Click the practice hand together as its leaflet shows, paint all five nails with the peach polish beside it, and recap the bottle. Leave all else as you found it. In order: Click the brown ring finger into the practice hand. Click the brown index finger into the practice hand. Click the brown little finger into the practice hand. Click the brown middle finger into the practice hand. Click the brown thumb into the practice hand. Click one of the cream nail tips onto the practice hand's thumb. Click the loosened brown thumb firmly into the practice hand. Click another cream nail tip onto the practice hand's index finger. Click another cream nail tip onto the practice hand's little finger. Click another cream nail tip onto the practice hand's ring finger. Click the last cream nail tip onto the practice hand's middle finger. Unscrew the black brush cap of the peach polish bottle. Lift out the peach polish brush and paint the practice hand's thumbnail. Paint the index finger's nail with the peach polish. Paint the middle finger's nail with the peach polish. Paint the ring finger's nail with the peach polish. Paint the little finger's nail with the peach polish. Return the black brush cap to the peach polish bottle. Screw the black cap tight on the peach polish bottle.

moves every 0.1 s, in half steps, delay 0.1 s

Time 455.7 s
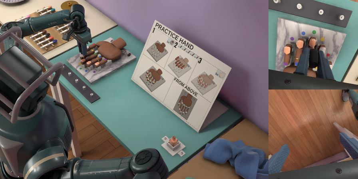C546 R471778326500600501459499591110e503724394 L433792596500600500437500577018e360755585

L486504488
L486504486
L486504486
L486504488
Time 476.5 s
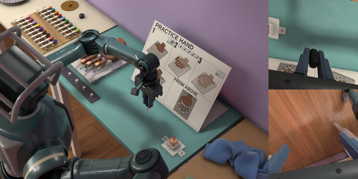C546 R471778326500600500459499591110e503724394 L508788506499600500436499577018e452746553

L583500400
L575502413
L557510436
L538520459
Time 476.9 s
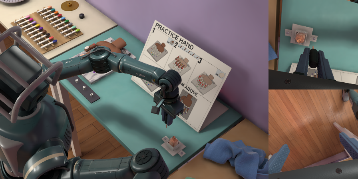C546 R471778326500600500459499591110e503724394 L524788484499600500436499577018e462745524

L521524482
L509524494
L502530502
L500538502
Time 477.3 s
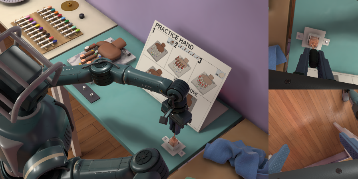C546 R471778326500600500459499591110e503724394 L529793478500600500437500577018e464748513

L500538500
L500532500
L500518500
L500508502
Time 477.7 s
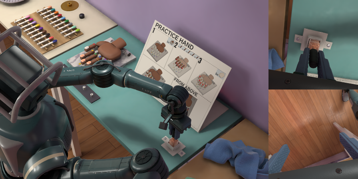C546 R471778326500600501459499591110e503724394 L530800478500600500436500577018e464751514

hold
L500500500
hold
hold
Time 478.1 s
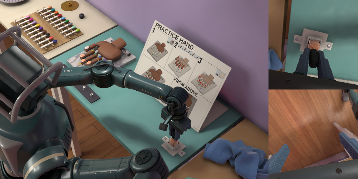C546 R471778326500600501459499591110e503724394 L530801479500600500436500577018e464751515

hold
hold
L500486500
L500470500
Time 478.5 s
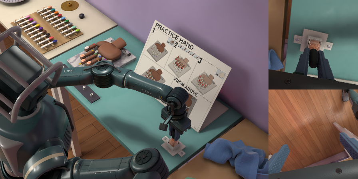C546 R471778326500600501459499591110e503724394 L530801478500600500436500577018e464751514

L500456500
L497452505
L482456527
L462466557
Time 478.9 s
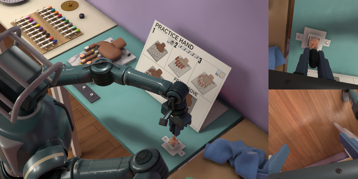C546 R471778326500600501459499591110e503724394 L529792479500600500437500577018e463746517

L443482586
L430494604
L423500612
L419500614
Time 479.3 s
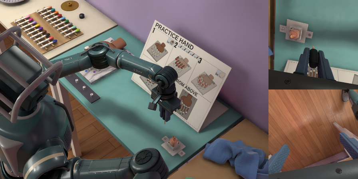C546 R471778326500600501459499591110e503724394 L519788494501600500437500577018e459745538

L419500612
L421500612
L423500612
L421500614
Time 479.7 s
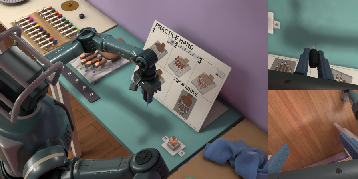C546 R471778326500600501459499591110e503724394 L503788518501600500437500577018e444747563

L421500614
L421502614
L421502614
L423500612
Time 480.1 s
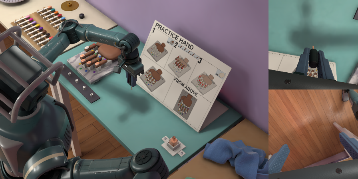C546 R471778326500600501459499591110e503724394 L487788541500600500437500577018e424749580

L423498612
L423498612e395504527
L421500612e396504519
L423500612e400502510
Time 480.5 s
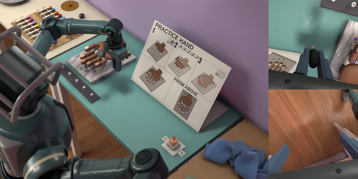C546 R471778326500600501459499591110e503724394 L471788565500600500437500577018e402751588

L423498612
L423496612
L423498612500500502500
L425500611
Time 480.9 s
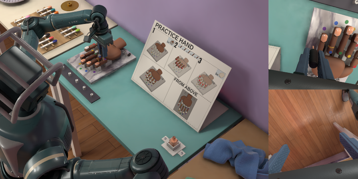C546 R471778326500600501459499591110e503725394 L455787589501600500437501577018e382752589

L428500605
L434500596
L447508575
L464514552
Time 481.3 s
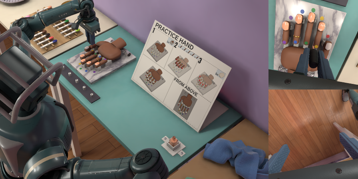C546 R471778326500600501459499591110e503724394 L440787611500600499437501577018e372754588

L482516527
L495512509
hold
hold
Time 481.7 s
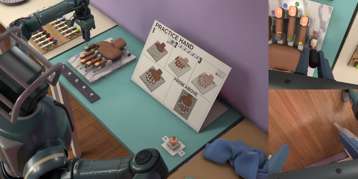C546 R471778326500600501459499591110e503725394 L435790618500600500437500577018e369754587

L500500500
hold
hold
hold
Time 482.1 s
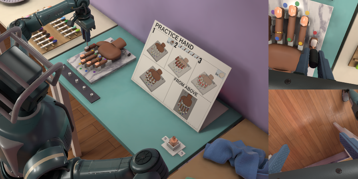C546 R471778326500600501459499591110e503725394 L435790618500600500437500577018e369754587

hold
hold
hold
hold
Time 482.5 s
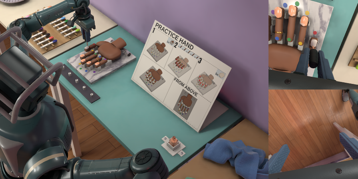C546 R471778326500600501459499591110e503725394 L435790618500600500437500577018e369754587

hold
hold
hold
L500506500
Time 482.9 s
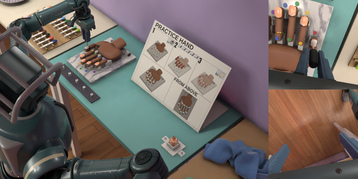C546 R471778326500600501459499591110e503725394 L435790618500600500437500577018e369754587

L500512500
L500512500
L500508500
hold
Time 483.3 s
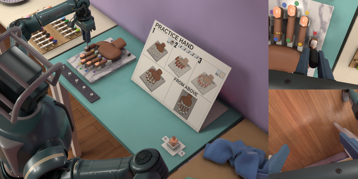C546 R471778326500600501459499591110e503725394 L435792618500600500437500577018e369755587

hold
hold
hold
hold
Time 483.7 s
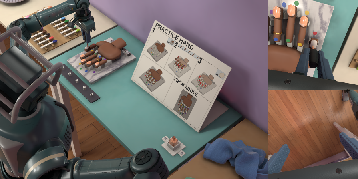C546 R471778326500600501459499591110e503725394 L435792618500600500437500577018e369755587

L505504503
L509506507
L505504503
L498504498
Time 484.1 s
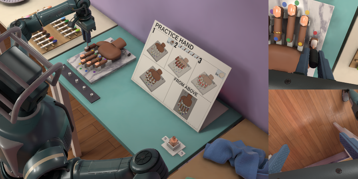C546 R471778326500600501459499591110e503725394 L436792618500600500437500577018e370755588

L491502495
L489502492
L489504492
L489504492
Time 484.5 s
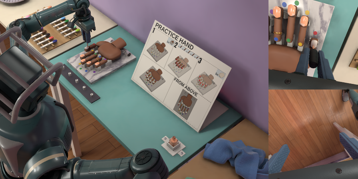C546 R471778326500600501459499591110e503725394 L435792617501600500437500577018e368755587

L489504492
L486504490
L489506492
L489504492
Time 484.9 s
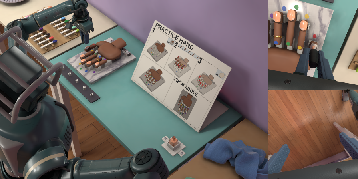C546 R471778326500600501459499591110e503725394 L433792616501600500437500577018e366755587

L493500495
L498494498
L506494499
L512498498
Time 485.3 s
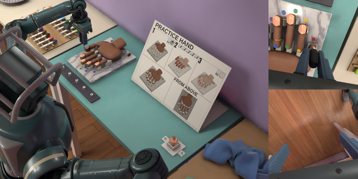C546 R471778326500600501459499591110e503725394 L432792615500600500437500577018e365755586

L508506499
L504508501
L505506505
L509502509
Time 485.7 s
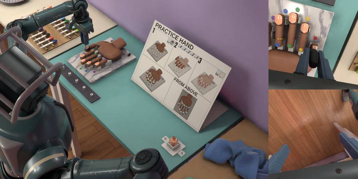C546 R471778326500600501459499591110e503725394 L433793615500600500437500577018e366755587

L514502512
L514504514
L514504514
L512504512
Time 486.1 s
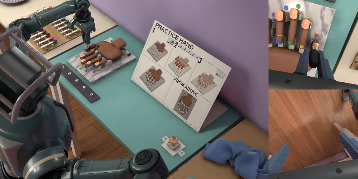C546 R471778326500600501459499591110e503724394 L435792616500600499437500577018e369755587

L507500507
L502494502
L498492498
L495498497
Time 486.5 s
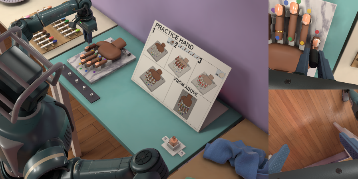C546 R471778326500600501459499591110e503725394 L437792618500600500437500577018e370755588

L496504499
L498508498
L495506495
L491502491
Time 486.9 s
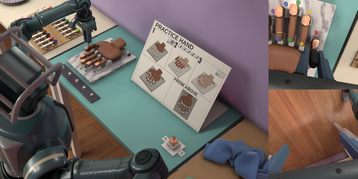C546 R471778326500600501459499591110e503724394 L437793617500600500437500577018e369755588

L486502488
L484504488
L484504488
L484504490
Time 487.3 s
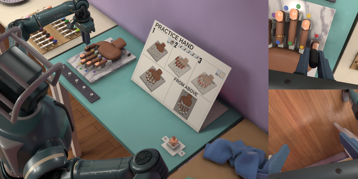C546 R471778326500600501459499591110e503725394 L434793615501600500437500577018e366755587

L491498493
L496492501
L499492508
L497498517
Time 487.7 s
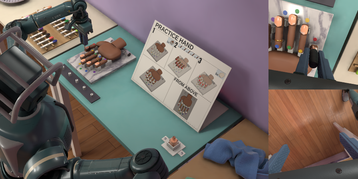C546 R471778326500600501459499591110e503725394 L432792614500600500437500577018e365755586

L496504513
L499508506
L505506505
L509504509
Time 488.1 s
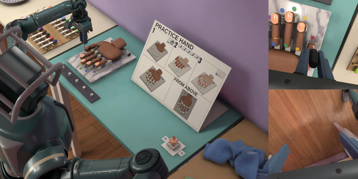C546 R471778326500600501459499591110e503724394 L432793616500600500437500577018e365755586

L514504512
L518504513
L518506513e512494502
L516506512e510494500
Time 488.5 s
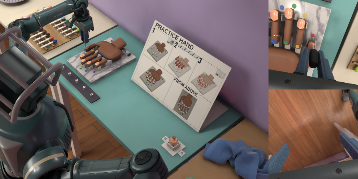C546 R471778326500600501459499591110e503724394 L433792618499600499437500577018e368755587

L511500508e506496501
L507496503e504500501
L500494498e498500500
L495498495e496500499
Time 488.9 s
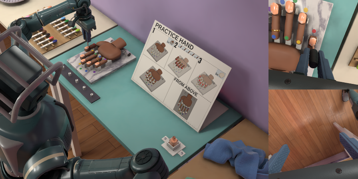C546 R471778326500600501460499591110e503724394 L436792620500600500437500577018e370754588

L495504497e495498497
L498508498
L495506497
L491504491
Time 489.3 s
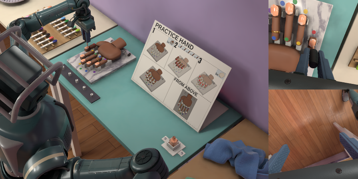C546 R471778326500600501459499591110e503724394 L435792619500600500437500577018e368754587

L486504488
L484504486
L484506486
L486506488
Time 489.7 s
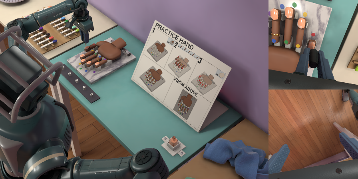C546 R471778326500600501459499591110e503724394 L433792617501600501437500577018e366754587

L491500491
L500492498
L517480507
L530476513
